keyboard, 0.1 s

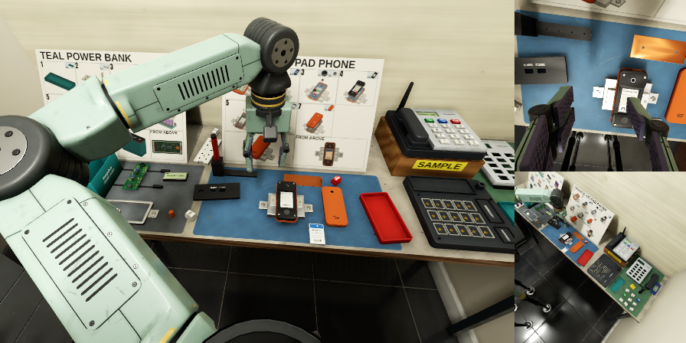R 19 387 422, 0 100 0, 100 0 3, 60. Base. Head 4 45. Camera 1319, 0 71 70, 100 0 0

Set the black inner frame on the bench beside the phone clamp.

> d13 f10 s9 e2
